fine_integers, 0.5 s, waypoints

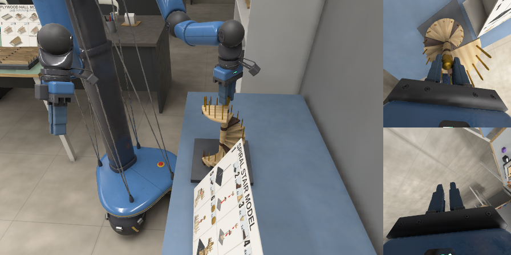R 396 -441 1119, 25 -43 -87, 96 -1 28, 16. L 602 40 1049, 1 0 -100, -12 -99 0, 26. Base. Camera 994 -616 1544, -50 59 -64, 77 63 -2
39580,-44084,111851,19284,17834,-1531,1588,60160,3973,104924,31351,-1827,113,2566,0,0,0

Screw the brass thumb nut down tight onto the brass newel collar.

39549,-44104,111853,19283,17832,-1526,1587,60089,3940,104891,31358,-1692,113,4066,-1,0,0
